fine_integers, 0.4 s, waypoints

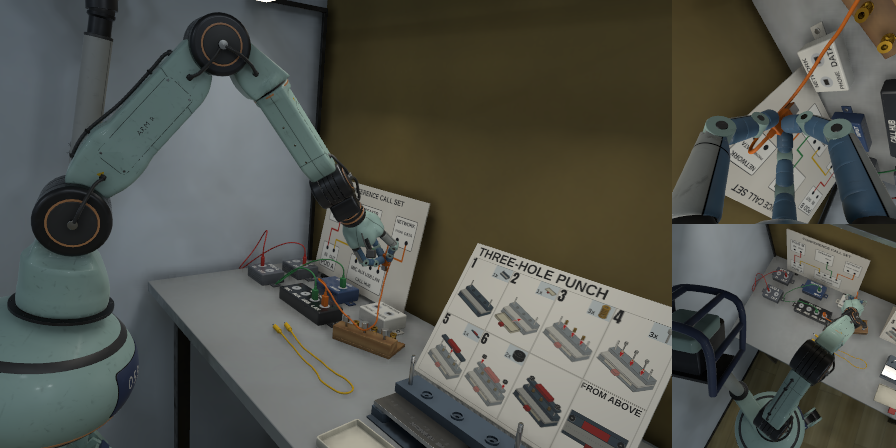R 580 203 188, 60 36 -72, -73 62 -29, 8, tips 0 -15 145, 5 3 141, -13 9 146. Base. Camera 242 -911 539, 19 95 -23, 98 -18 7
58039,20255,18811,-11084,20963,551,793,0,-1478,14502,496,278,14102,-1278,866,14566,0,0,0

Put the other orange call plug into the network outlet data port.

57301,20812,25707,-11104,20991,565,0,-100,-141,13771,39,30,13835,20,-639,13563,-13,-19,0
